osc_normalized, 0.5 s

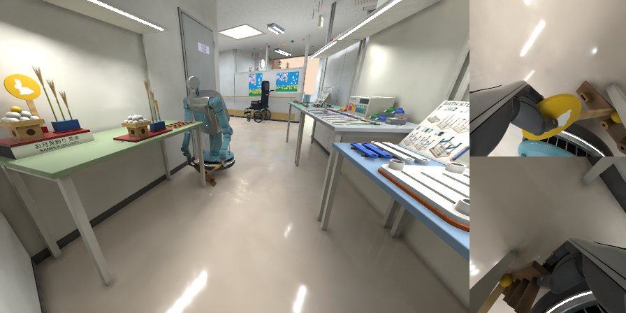R 350 9 227, -36 77 -53, 13 -52 -84, 6, tips 14 32 124, 20 53 125, 4 55 125. L 254 328 293, -15 -87 -47, 44 -48 76, 4, tips 14 -34 125, 20 -53 126, 4 -54 125. Base. Camera 1389 1541 1036, -70 -62 -37, -66 75 -1

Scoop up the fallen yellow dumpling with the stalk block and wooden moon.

[-0.018, 0.042, 0.005, 0.012, -0.003, -0.016, 1.00, 0.000, 0.000, 0.000, 0.000, 0.000, 0.000, 0.000, 0.000, 0.000, -0.006, 0.004, 0.037, -0.003, -0.005, 0.007, 1.00, 0.000, 0.000, 0.000, 0.000, 0.000, 0.000, 0.000, 0.000, 0.000, 0.000, 0.000, 0.000]
